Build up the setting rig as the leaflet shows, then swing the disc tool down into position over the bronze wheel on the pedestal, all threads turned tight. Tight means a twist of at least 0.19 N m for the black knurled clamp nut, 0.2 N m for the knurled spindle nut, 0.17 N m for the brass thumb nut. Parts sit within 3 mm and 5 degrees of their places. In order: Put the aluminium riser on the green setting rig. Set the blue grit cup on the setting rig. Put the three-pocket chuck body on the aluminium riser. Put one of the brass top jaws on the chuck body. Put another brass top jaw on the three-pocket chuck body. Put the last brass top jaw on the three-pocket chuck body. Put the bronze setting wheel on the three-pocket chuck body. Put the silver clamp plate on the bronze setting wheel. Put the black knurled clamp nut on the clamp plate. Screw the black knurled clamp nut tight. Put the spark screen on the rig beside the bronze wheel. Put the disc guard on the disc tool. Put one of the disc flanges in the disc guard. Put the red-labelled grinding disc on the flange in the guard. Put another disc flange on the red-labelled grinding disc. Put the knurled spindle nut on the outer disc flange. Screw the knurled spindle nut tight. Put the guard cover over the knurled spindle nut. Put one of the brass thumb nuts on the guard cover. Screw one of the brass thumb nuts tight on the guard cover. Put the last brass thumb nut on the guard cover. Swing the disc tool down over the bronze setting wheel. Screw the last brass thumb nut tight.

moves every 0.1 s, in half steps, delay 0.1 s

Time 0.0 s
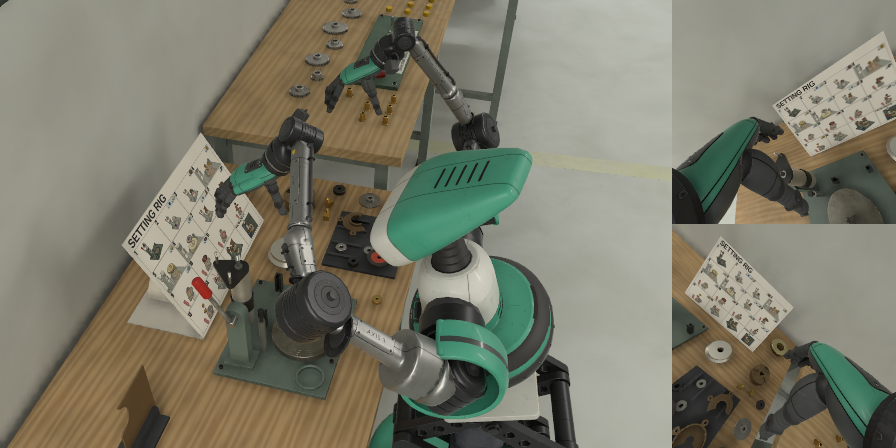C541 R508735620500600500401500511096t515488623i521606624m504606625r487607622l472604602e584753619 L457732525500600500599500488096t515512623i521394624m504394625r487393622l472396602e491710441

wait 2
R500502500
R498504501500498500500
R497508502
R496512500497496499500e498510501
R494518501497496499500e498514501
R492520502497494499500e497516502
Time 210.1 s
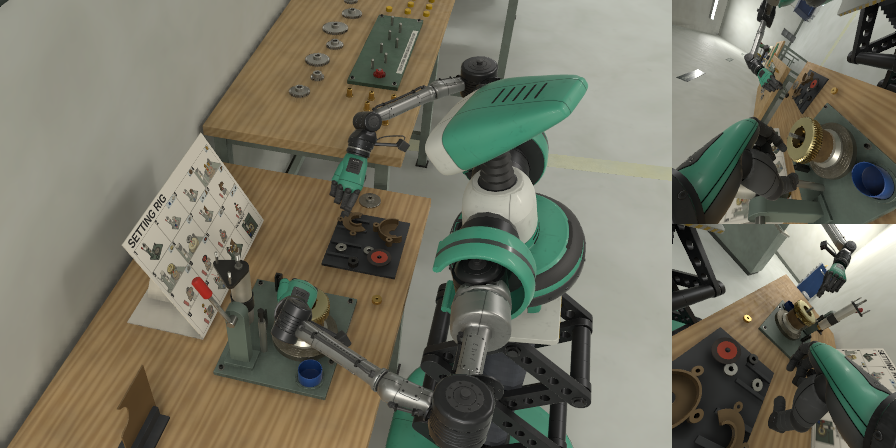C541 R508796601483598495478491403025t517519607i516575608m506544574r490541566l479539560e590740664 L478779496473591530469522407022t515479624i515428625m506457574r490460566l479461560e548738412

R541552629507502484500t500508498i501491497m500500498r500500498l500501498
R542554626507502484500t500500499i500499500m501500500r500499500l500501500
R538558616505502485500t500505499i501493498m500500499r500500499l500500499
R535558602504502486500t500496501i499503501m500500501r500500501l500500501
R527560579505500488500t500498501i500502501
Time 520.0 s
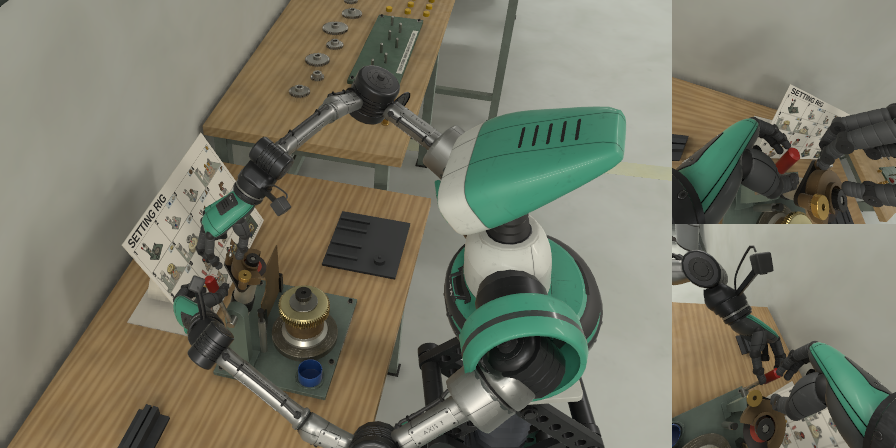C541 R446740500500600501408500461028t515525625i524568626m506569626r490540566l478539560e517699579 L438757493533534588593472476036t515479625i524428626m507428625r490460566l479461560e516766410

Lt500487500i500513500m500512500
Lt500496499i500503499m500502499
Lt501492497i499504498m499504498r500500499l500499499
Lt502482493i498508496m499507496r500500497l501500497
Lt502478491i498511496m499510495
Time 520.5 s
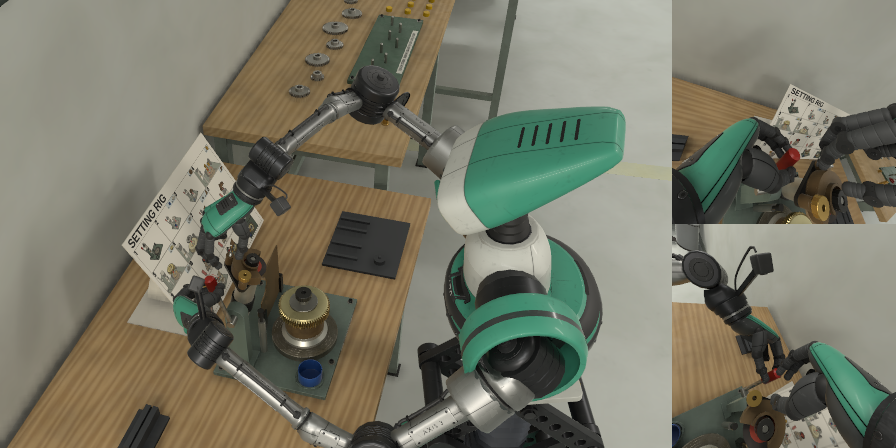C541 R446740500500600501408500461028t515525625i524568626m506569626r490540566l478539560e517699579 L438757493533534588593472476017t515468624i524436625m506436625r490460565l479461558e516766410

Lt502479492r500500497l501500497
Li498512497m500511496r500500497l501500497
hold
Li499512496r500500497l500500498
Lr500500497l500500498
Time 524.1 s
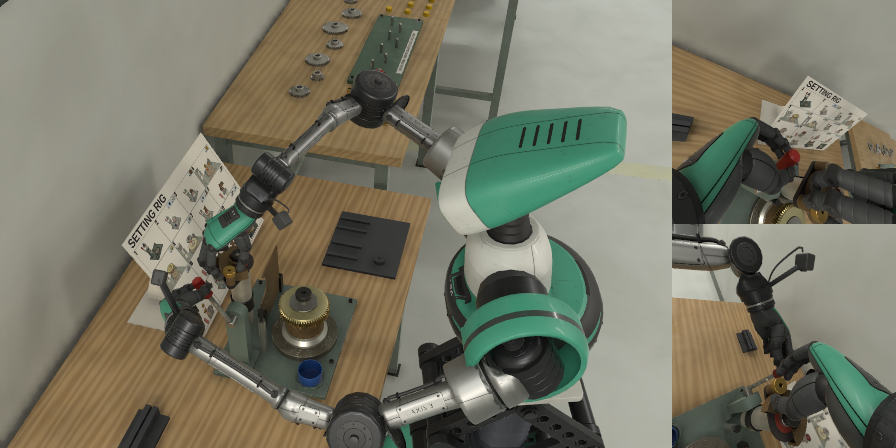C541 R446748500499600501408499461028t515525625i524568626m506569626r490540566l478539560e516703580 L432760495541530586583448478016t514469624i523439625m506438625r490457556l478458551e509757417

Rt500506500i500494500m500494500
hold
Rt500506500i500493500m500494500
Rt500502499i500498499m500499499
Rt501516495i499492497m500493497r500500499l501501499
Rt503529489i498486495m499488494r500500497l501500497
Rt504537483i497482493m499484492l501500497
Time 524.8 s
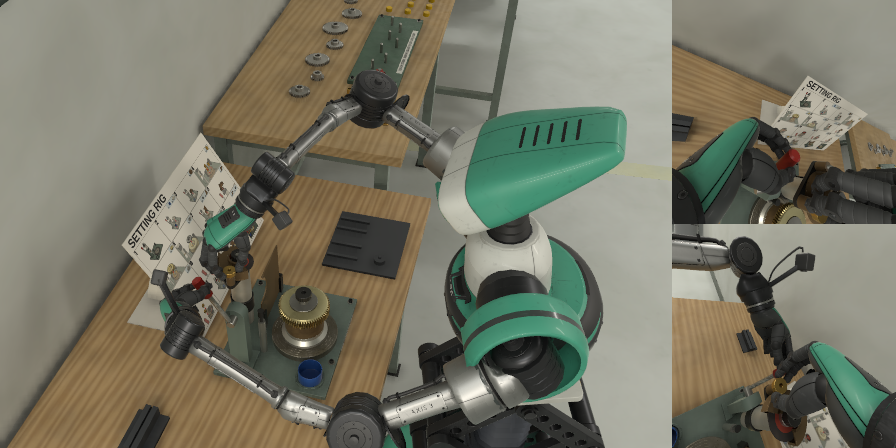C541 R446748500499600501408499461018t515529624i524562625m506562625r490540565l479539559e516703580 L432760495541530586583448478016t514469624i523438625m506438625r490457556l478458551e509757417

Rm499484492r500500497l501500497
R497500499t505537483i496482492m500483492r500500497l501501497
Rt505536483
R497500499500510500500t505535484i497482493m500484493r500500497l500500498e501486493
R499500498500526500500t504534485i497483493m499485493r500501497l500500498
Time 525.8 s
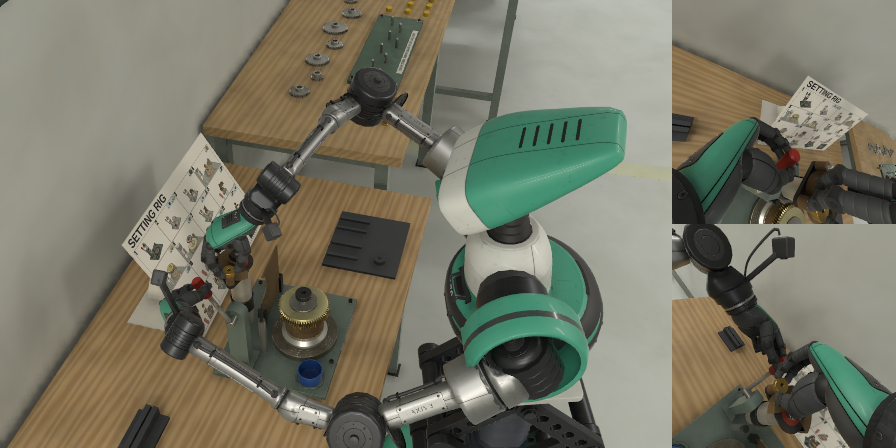C541 R446748500499600500400499496015t510531624i525560625m506563625r490541557l479541552e514698574 L432760495541530586583448478016t515469624i523438625m507437625r490457556l478458551e509757417

Rt511524491i497489496r499501499
R498498501500506500500t513524491i497490496
Ri497491497r500501499
Rt512524492
R499500503500502500500t511526490i497490496
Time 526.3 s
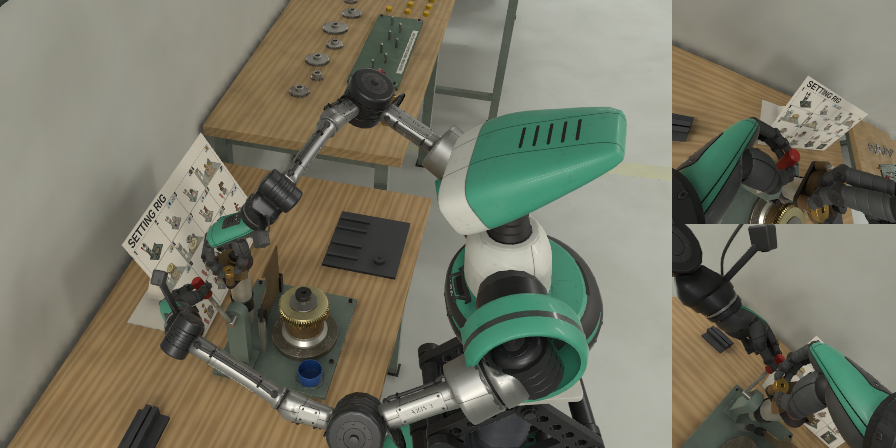C541 R446748499498600500400498508016t512531624i524559625m507564625r490543556l478541551e514697572 L432760495541530586583448478016t515469624i523438625m507437625r490457556l478458551e509757417

R499500503500512500500
R499500503500522500500
R499500503502528499500t502526489i497488495m499484492e493488476
R500500504502526499500t498526489i498488495m499482491
R502498508502518499500t494522490i498489495m499484493
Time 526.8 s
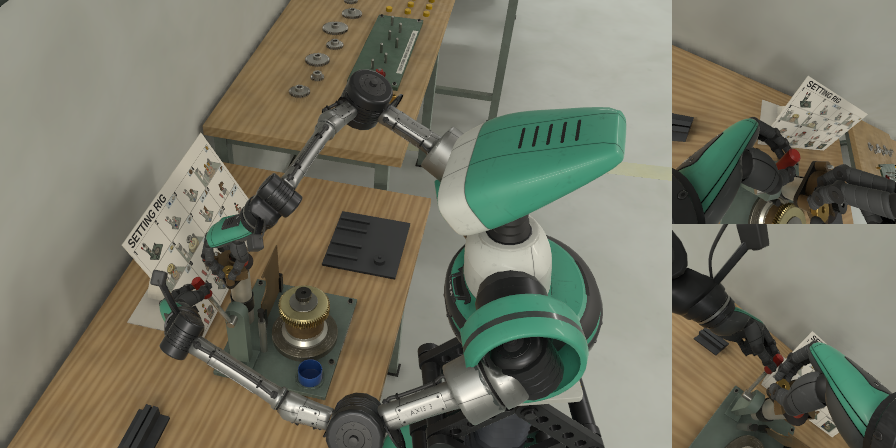C541 R445748499498600501403498523000t526545619i523556624m506563625r490543556l478541551e512695568 L432760495542529586582448478016t515469624i523438625m507438625r490457556l478458551e509757417

R507500508t493512495i498489496m499485494
Rt493510496i498490497
Rt492507497i499492497m499487494
Rt492502500i499494498m500489496
R502498503t490495502i500498499m500493497
R496496498t490491504i500499500m500495498
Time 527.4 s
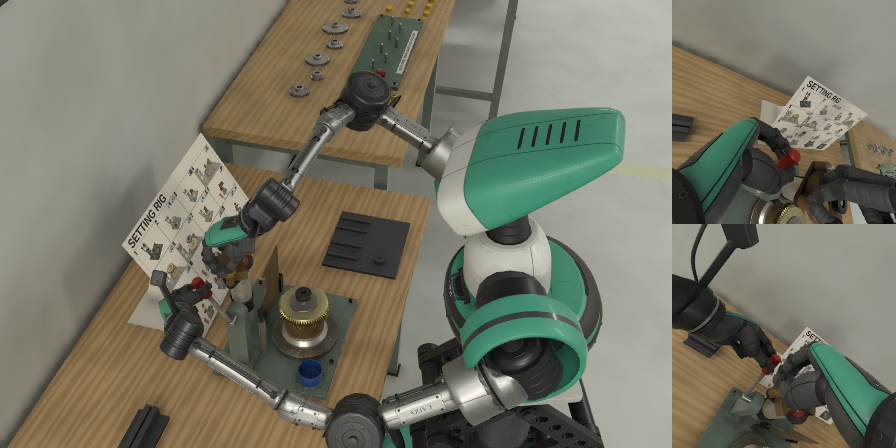C541 R445747499498600501404498528000t526550618i523556624m506561625r490543556l478541551e512695567 L432760495542529586582448478016t515469624i523438625m507438625r490457556l478458551e509757417

R493488495t490489504i500499500m500496499
R495478496t490491504m500496499r500500501l500500501
R499466498t492493503i500499500m500498500
R501456502t494491502i501505501m500505501r500499504l500500503e508482498
R502460499t498487502i501511501m500510501r500498507l501498506e508484498
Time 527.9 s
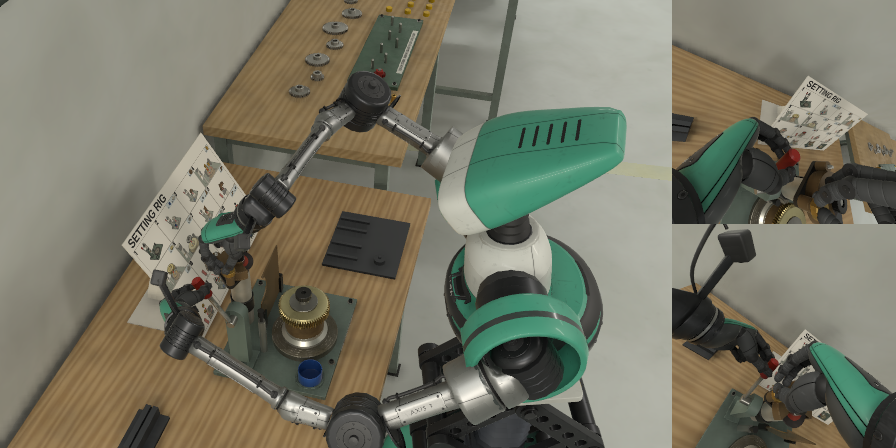C541 R444742498498600501404498528002t516539623i523556625m506557624r490543557l478541552e512693565 L432760495541530586583448478016t515469624i523438625m507438625r490457556l478458551e509757417

R500478500t499487501i500512500m500511501r500498505l500498504e506488499
Rl500499502
Ri500504500r500500502l500500502
R500500500t500498500
Rr500500502
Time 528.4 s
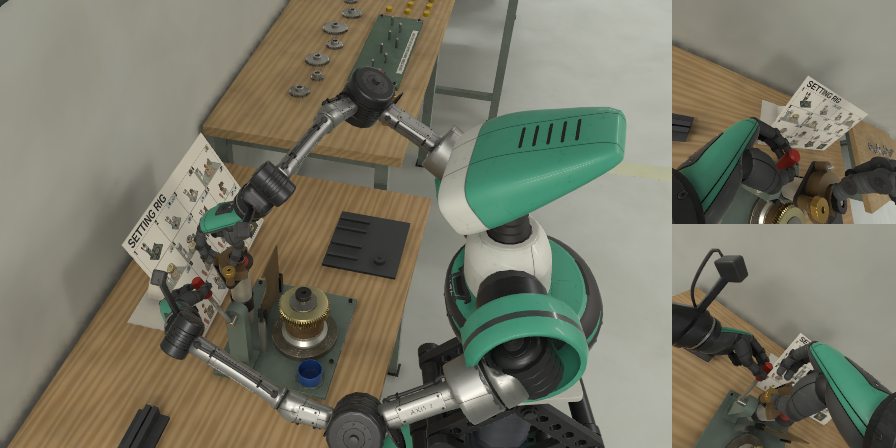C541 R444738498498600501404498528028t515525624i523569625m506569626r490540563l478540557e513692564 L432760495541530586583448478016t515469624i523438625m507438625r490457556l478458551e509757417

Rr500500502l501500502
R502490512500498500500t500498500i500502500m500502500 Lt502488496i500505498m499504498
R508474539500494500500 L499500498501500502500t500499500i500501500m500501500
R515460572500490500500 Lt500501500i500499500m500499500
R521456598499488498500 Lt500501500i499498500m500498500
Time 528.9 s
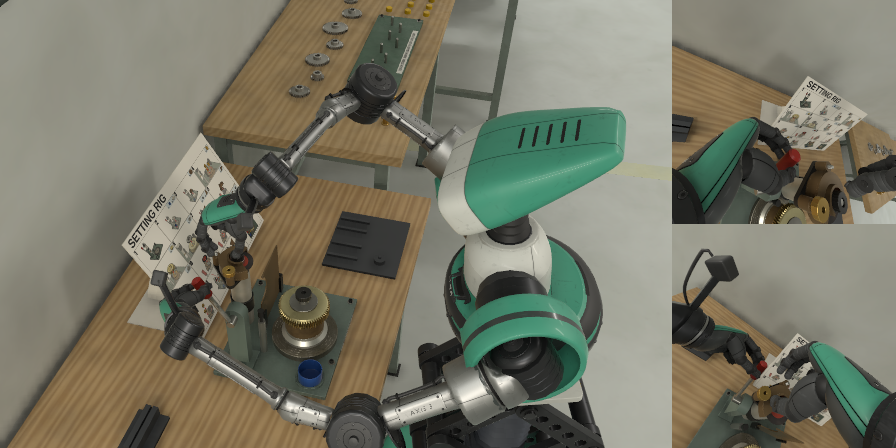C541 R446734505498600501403498524033t515523624i524571625m506571626r490541566l479540559e516692571 L432760495541529586583449478019t515471625i523437626m506437625r490457556l478458551e509757417

R525456612499488498500e561508592 L503498501499500503500t500501500i500498500m500497500
R526460619500488500500e568516590 Lt500502500i500497500m500497500
R528462618500488500500e571522584 L498494488501500502500t500508500i500492500m500492500r500502503l501502502
R528462618502488499500e570528575 L485486465i500492500r500503504l501503503
R526462619501488497500e566532564 L479478443m500494500r500501505l500502505
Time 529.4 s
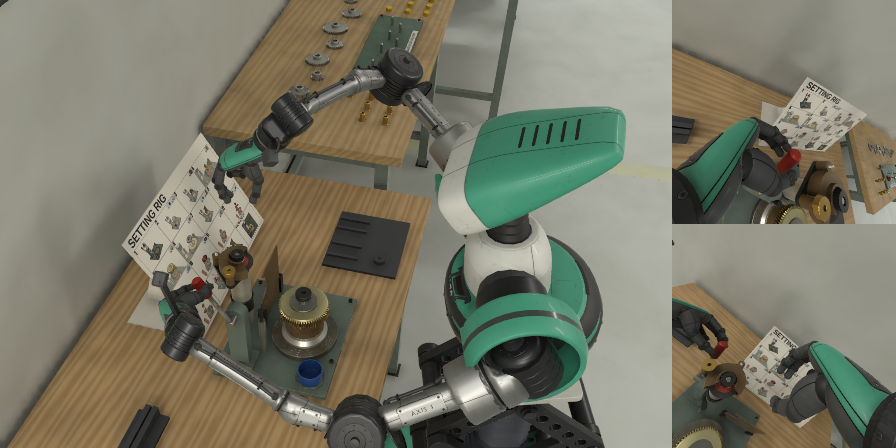C541 R453724534499600500401499514033t515523624i524571625m506571626r490541566l479540559e533696593 L431759492541530586584450478033t515478624i523430625m506429625r490459558l479460553e509756416

R526462619501488497500e566530555 L483476434r500501503
R527464620499488498500 L498476423r500500502
R529464619500488500500 L517470405r500500502l501500502
R529468619502490499500 L533466389r500500502
R528468618502488499500 L539464383r500500502l501500502
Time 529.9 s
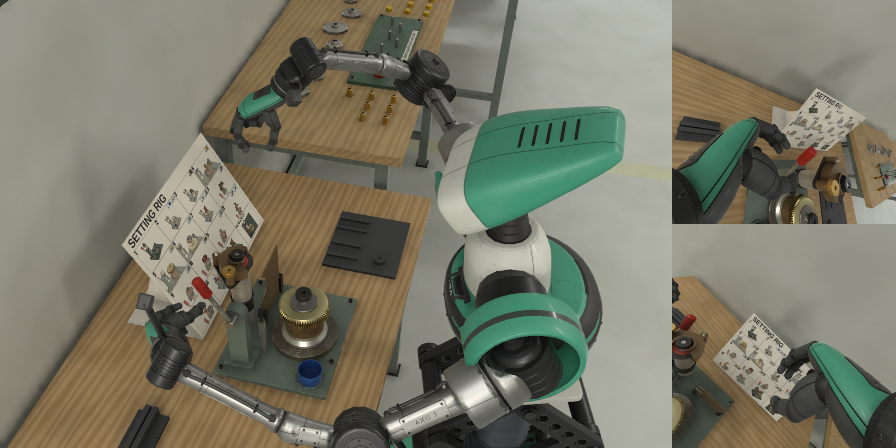C541 R459716562499600499400500504033t515523624i524571625m506571626r490541566l479540559e546703604 L431753473540530586584450478038t515480624i523427625m506427625r490459562l479461557e510754409

R526468614502488499500 L542466384r500500502l500500502
R524472606502488499500 L543466386r500500502e536496429
R522480591502490499500 L541466387r500500502
R517488575500492500500 L540466385
R514494552500494500500 L533472408
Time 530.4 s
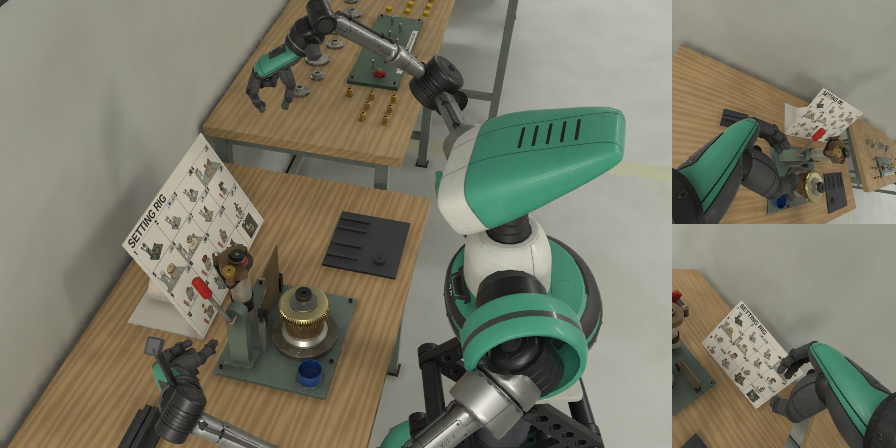C541 R465710588500600500400500494033t515523624i524571625m506571626r490541566l479540559e554710608 L442744445540530587584450479038t515480624i523427625m506426625r490460566l479461559e519755391

R508498526 L518484451
R501500506
L501500502500500500500
hold
hold
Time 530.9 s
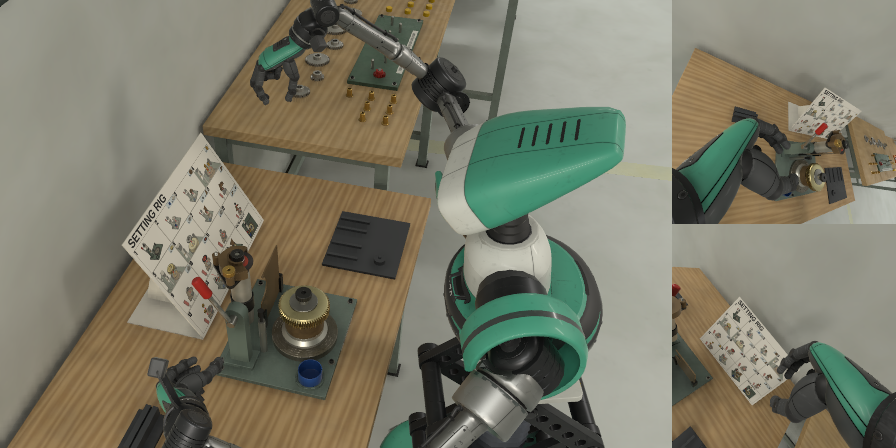C541 R466710593500600499400500492033t515523624i524571625m506571626r490541566l479540559e556711609 L445741436540530587584450479038t515480624i523427625m506427625r490460566l479461559e522754385

hold
hold
R502498499
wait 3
B499499501
B497495504
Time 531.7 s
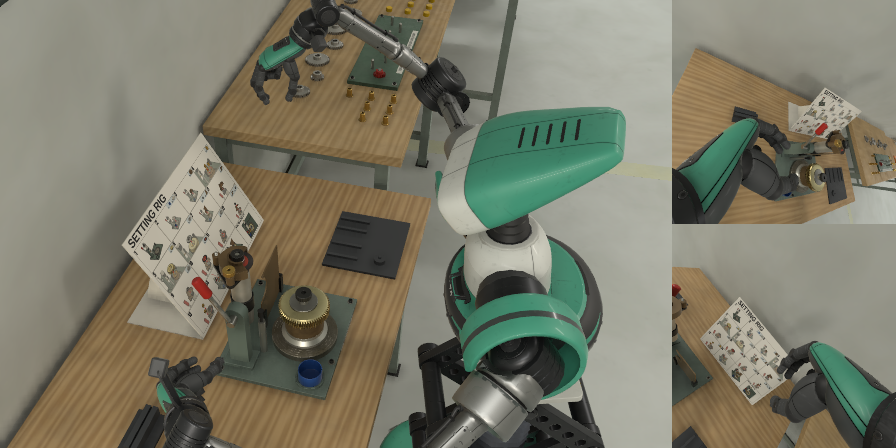C541 R466709593500600500400500492033t515523624i524571625m506571626r490541566l479540559e556711609 L445741436540530587584450479038t515480624i523427625m506427625r490460566l479461559e522754385

B494490508
B490484513
B487478517
B484473521
B482468525
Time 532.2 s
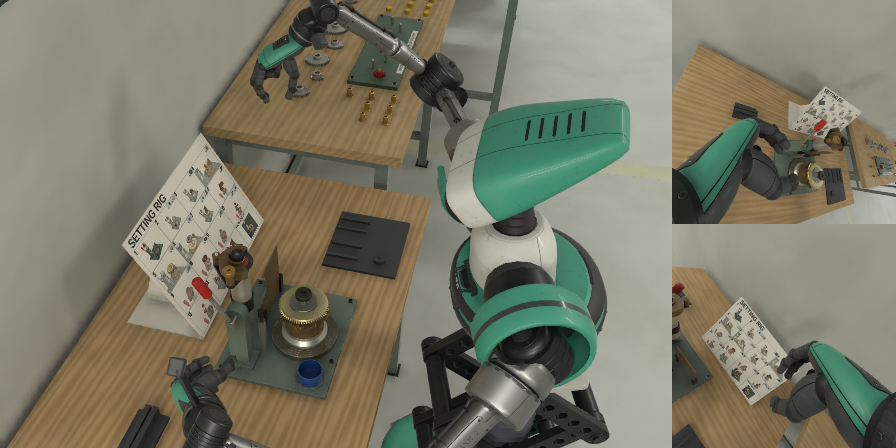C541 R466709596500600500401500487033t515523624i524571625m506571626r490541566l479540559e555711616 L453741438536530588585450483038t515480624i523427625m506427625r490460566l479461559e532754391

B479464529
B477460532
B475457534
L501498502 B474454536
B473452537
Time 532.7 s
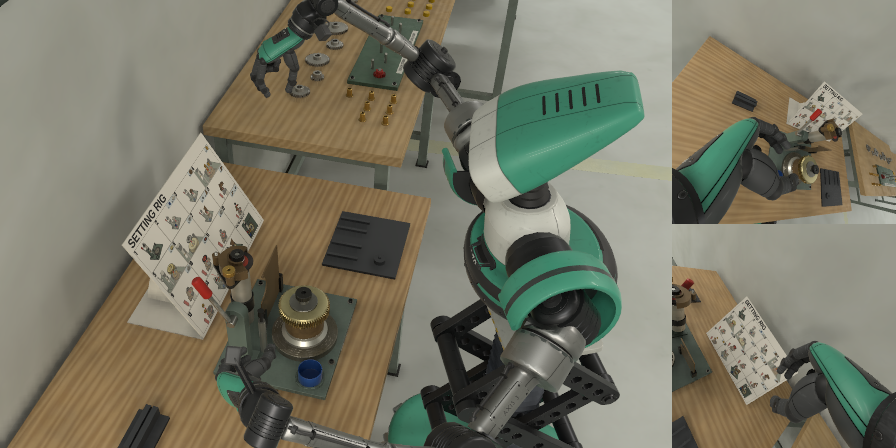C541 R466709602500600500403500478033t515523624i524571625m506571626r490541566l479540559e552711629 L468741443527530592586450491038t515480624i523427625m506427625r490460566l479461559e549754403

B472451538
B472451538
B472451538
B473452537
R500500500 B474454536
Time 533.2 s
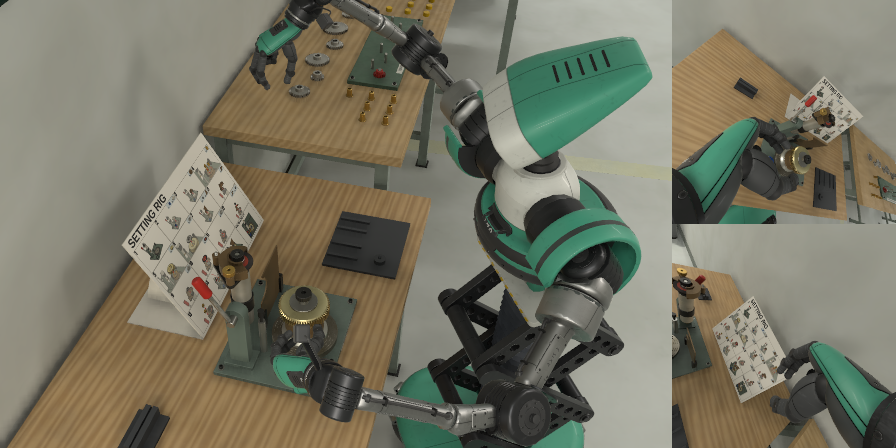C541 R464709611500600500407500464033t515523624i524571625m506571626r490541566l479540559e545711652 L489741454513530594587450504038t515480624i523427625m506427625r490460566l479461559e577754428

B475457534
B477460532
B479464529
B481468525
B484473521
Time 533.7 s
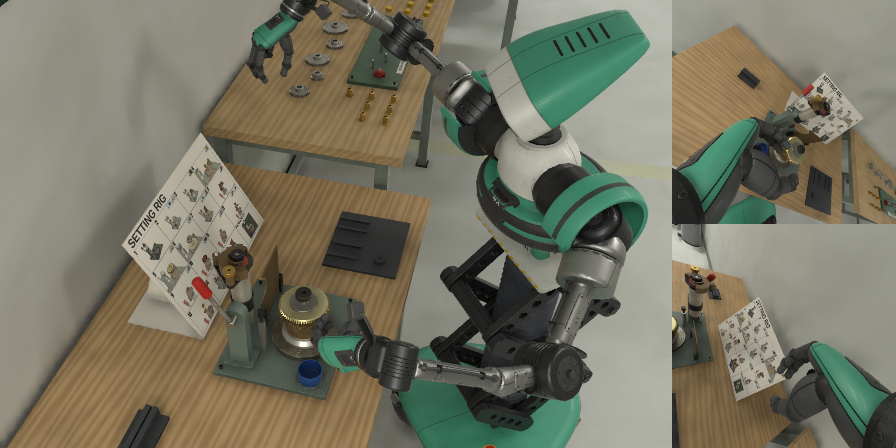C541 R462710617500600499411500455033t515523624i524571625m506571626r490541566l479540559e539711665 L502741463504530595586450513038t515480624i523427625m506427625r490460566l479461559e592754444

B487478517
B490484513
B493489509
hold
hold
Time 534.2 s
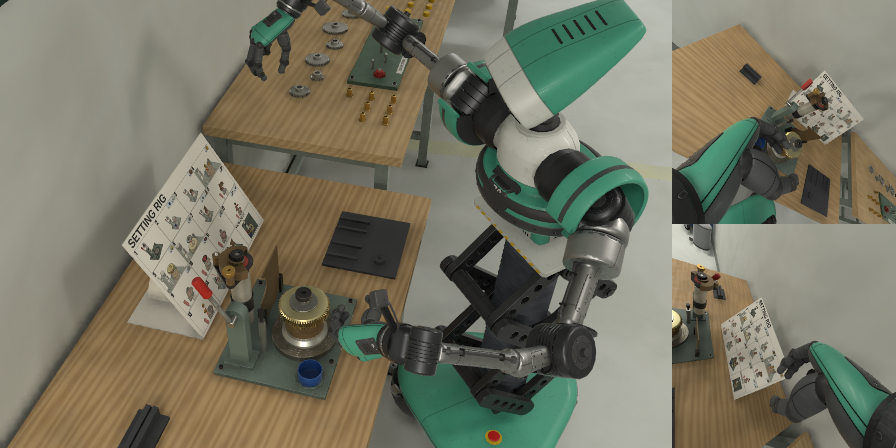C541 R461710620500600499413500450033t515523624i524571625m506571626r490541566l479540559e535711672 L509741468499530595585450517038t515480624i523427625m506427625r490460566l479461559e600754455

hold
hold
hold
hold
R500502500 L500502500
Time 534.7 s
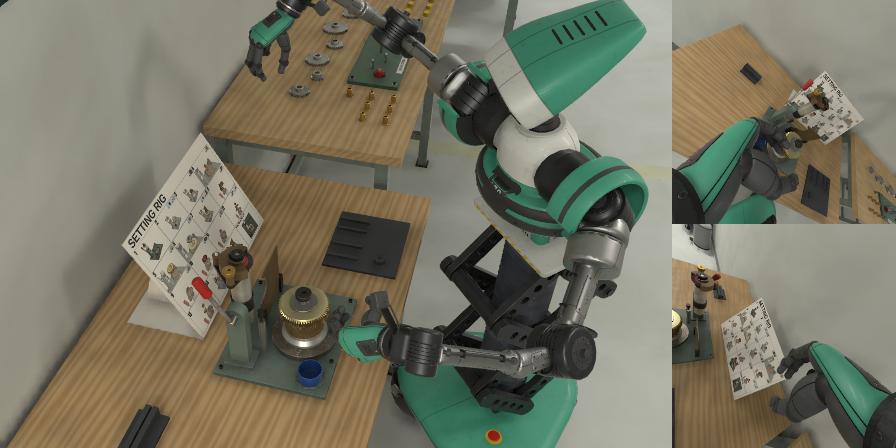C541 R460710619500600500413500450033t515523624i524571625m506571626r490541566l479540559e535711672 L509741468499530595585450517038t515480624i523427625m506427625r490460566l479461559e600754456

R499512498e494518497 L499512498e497516502
R498524497e487536494 L499526498e494532501
R497540499e482554492 L498540501e492550498
R496546500e483562494 L497546499502500499500e492558498
R496558500501500497500e486566496 L499556498e494564497
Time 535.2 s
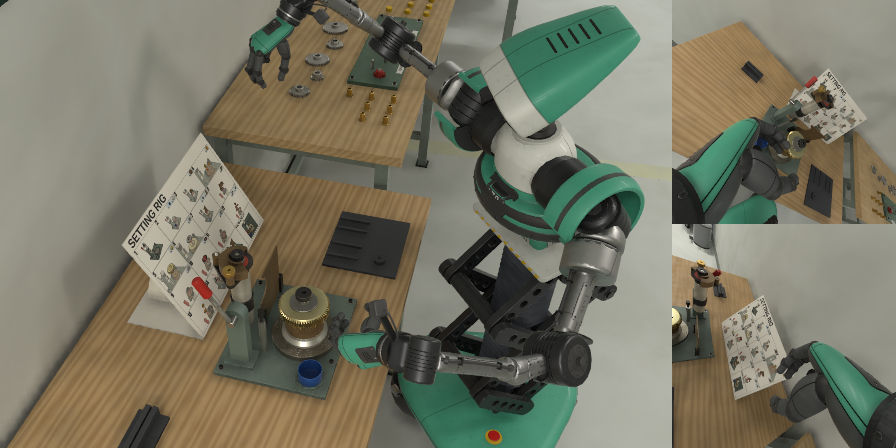C541 R460717619500600500413500450033t515523624i524571625m506571626r490541566l479540559e532721672 L508749468499530595585450517038t515480624i523427625m506427625r490460566l479461559e599762456

R498554501e487562498 L499554498e495562496
R500548500e489560497 L500548500e494560494
R502542499e486558496 L500544500499500498500e493558492
R500544500e485558495 L500544500e493558492
R500546500e486558496 L500546500e493560492
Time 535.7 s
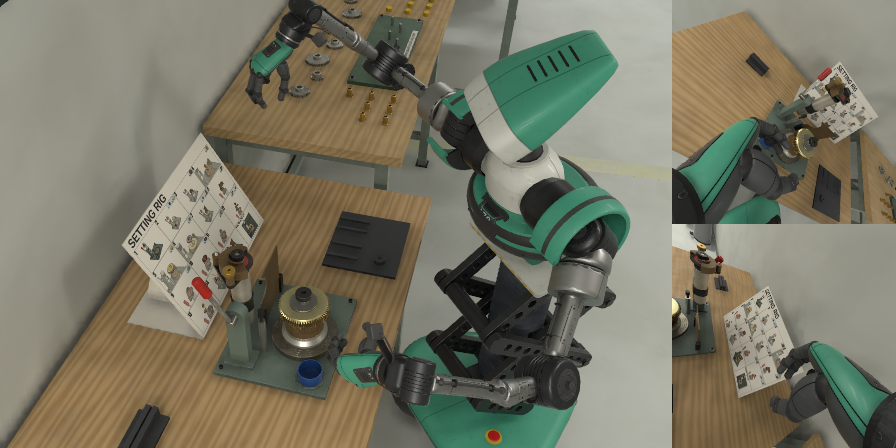C541 R460730619501600500413501450033t515523624i524571625m506571626r490541566l479540559e529736671 L508762468499530595584449517038t515480624i523427625m506426625r490460566l479461559e597778454

R500546500e486558496 L500546500e493560492
R500542500e485558495 L502542499e492560491
R500542500e484560493 L502540499e492560491
R500544500e484560493 L500544500e492560491
R501546502e485560495 L500544500e494560490
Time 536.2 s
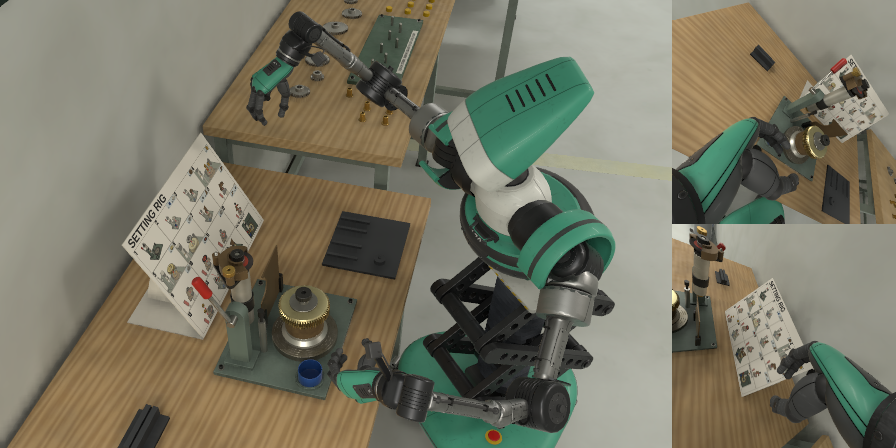C541 R459740619501600500413501450033t515523624i524571625m506571626r490541566l479540559e526748670 L508773468499530595584449517038t515480624i523427625m506427625r490460566l479461559e596790452

R501544502e485560495 L500544500e494560490
R501544502e484560493 L500544500e494560490
R500542500e482558492 L502540499e493558488
R503540501e481560490 L503538501e493558488
R504536502e478560490 L503536501e491558489
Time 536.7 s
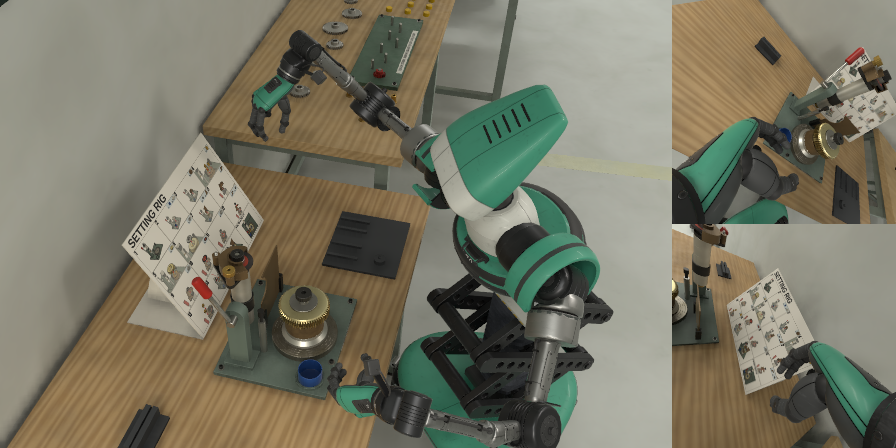C541 R459753619501600500413501450033t515523624i524571625m506571626r490541566l479540559e522766668 L508785467499530595584449517038t515480624i523427625m506426625r490460566l479461559e594808449

R504532502500500500500e474560487 L503530501501500502500e490554487
R504522502498500501500e466556480 L503520501e488548484
R505510501e471540482 L504508502499500503500e493528488
R505500501e485518490 L504496502
R504494502 L503492501
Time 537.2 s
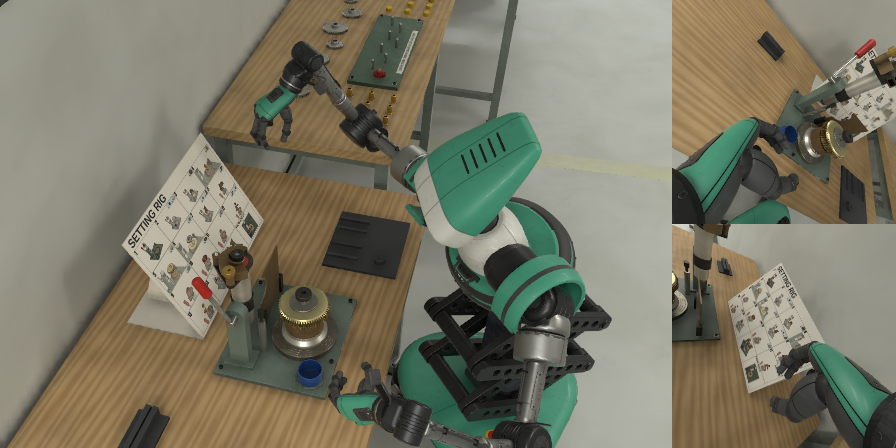C541 R460757619500600499413500450033t515523624i524571625m506571626r490541566l479540559e515778664 L508789468499530595585450517038t515480624i523427625m506427625r490460566l479461559e592817446

hold
hold
hold
hold
Rt500496501i499505501m500496497
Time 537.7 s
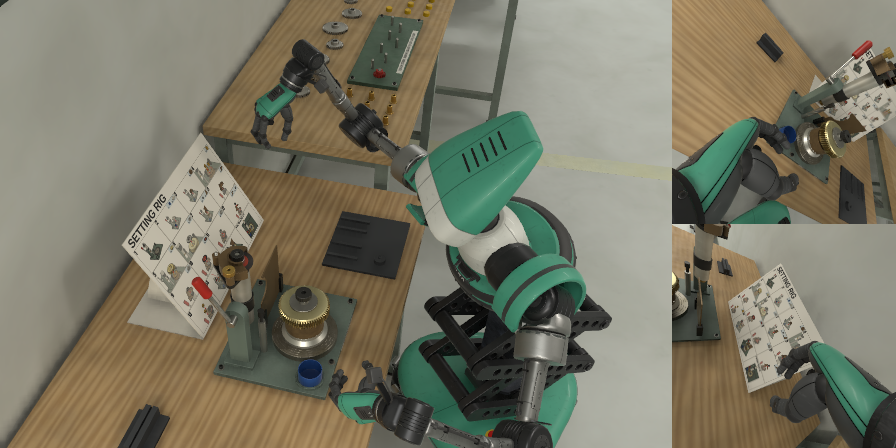C541 R460757619501600500413500450033t515523624i524571625m506571626r490541566l479540559e515777664 L509789468499530595585450517038t515480624i523427625m506427625r490460566l479461559e592817446

Rt500486502i497517502m499483486
Rt500474500i496527500m499476470
Rt501471498i495527497m500478457
Rt501478497i494518496
hold
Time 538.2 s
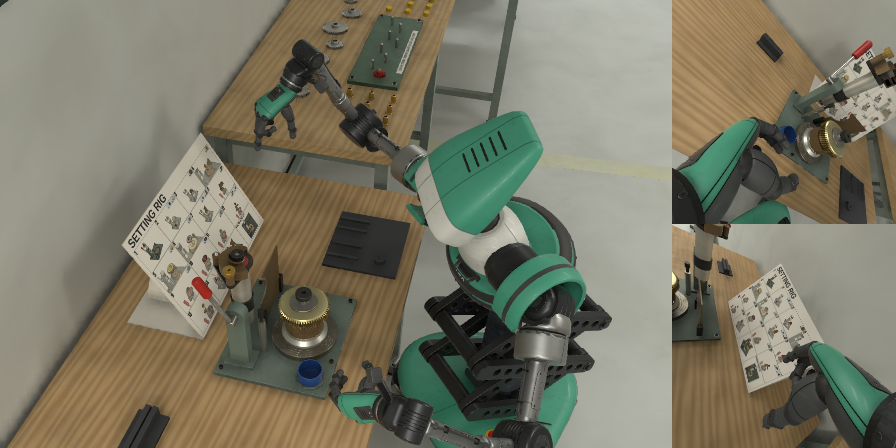C541 R460757619501600500413500450062t515494625i519601625m505544587r490541566l479540559e515777664 L509789468499530595585450517038t515480624i523427625m506427625r490460566l479461559e592817446

Rt500496499m501499494
Rm500501496
hold
Rm500501498
hold
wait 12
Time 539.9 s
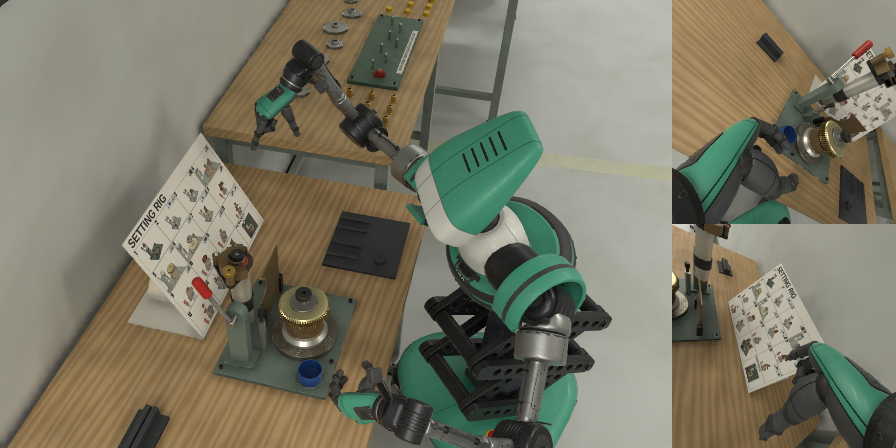C541 R460757619501600500413500450072t515487623i515606624m506544574r490541566l479540559e515777664 L509789468499530595585450517038t515480624i523427625m506426625r490460566l479461559e592817446

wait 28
R473500525500510500500t500501500i500496501
R444502548498522497500t500506502i500487502
R425508563499528494500t500511501i500482501
R420512566499530494500t500515501i500485501
R419516567499534494500t500512500i500488500
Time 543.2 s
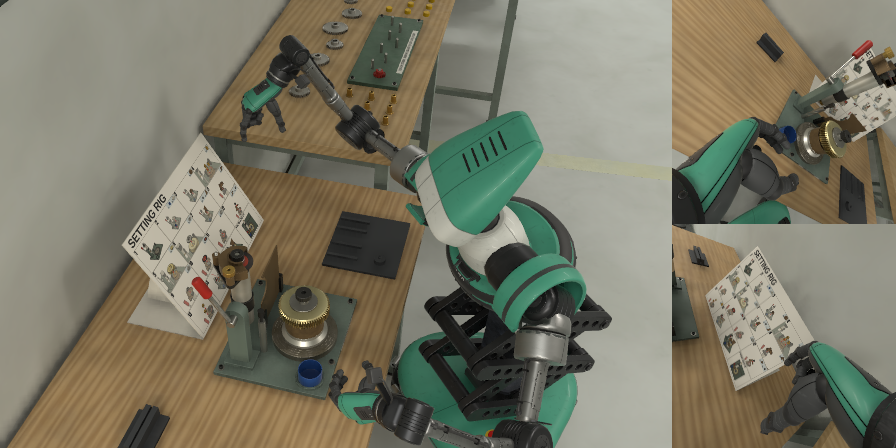C541 R447759630504600498406503466052t515499625i515588625m506544574r490541566l479540559e512777661 L509789468499530595585450517038t515480624i523427625m506427625r490460566l479461559e592817446

R420520566499536494500t500510499i500487500
R421528563501538495500t500512500i500488500
R423534562501540495500t500512500i500493500
R424542561501542493500t500512500i500495500
R427550558501544493500t500509500
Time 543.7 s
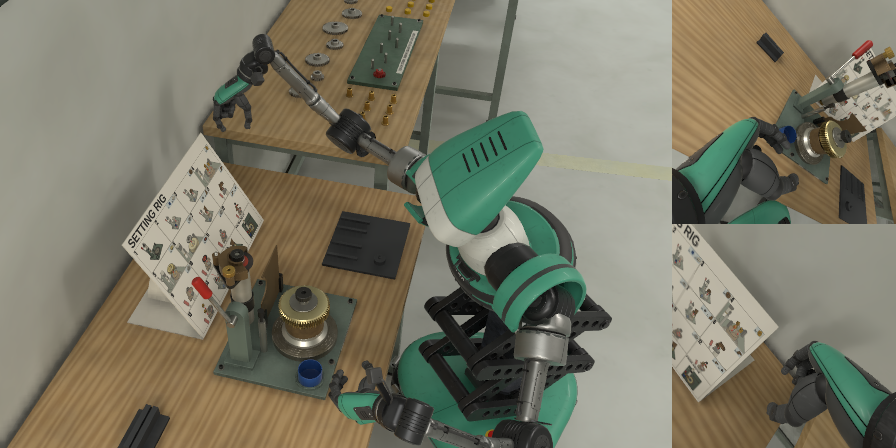C541 R430765645509599495401509494029t515515624i515574625m506544574r490541566l479540559e507776656 L509789468499530595585450517038t515480624i523427625m506427625r490460566l479461559e592817446

R431560553501544493500t500506499i501490498m500500499l500500499
R437570547501546493500t500499500i500499500m500500501l500499500
R446578538500546491500t500501500i500499500m500500501
R453580531501544493500t501514498i501489498m500500498r500500499l500500499
R464574523501538493500t500501500i499501500m500500499r500500501l500500501
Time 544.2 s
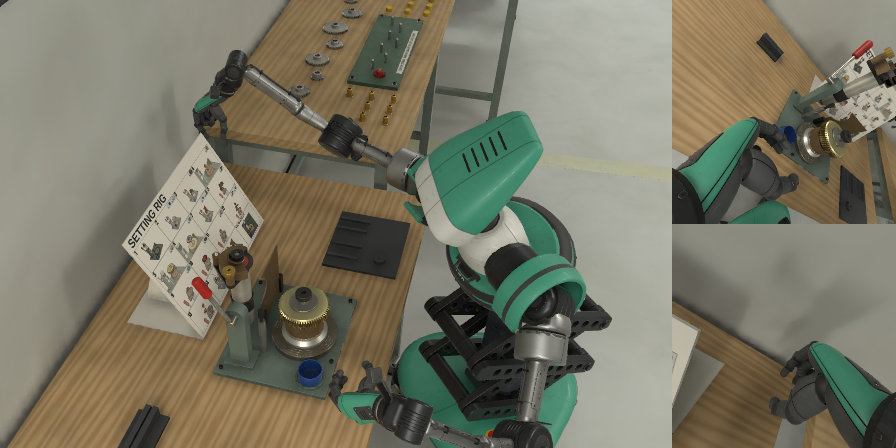C541 R414784657515598489408518535016t516524624i516567625m506544574r490541565l479539559e501776648 L509789468499530595585450517038t515480624i523427625m506427625r490460566l479461559e592817446

R477562516500530496500t500499501m500500501r500500501l500500501
R489538509501518497500t499494501m500500502l500500501
Rm500500501
R500500500501502502500
hold
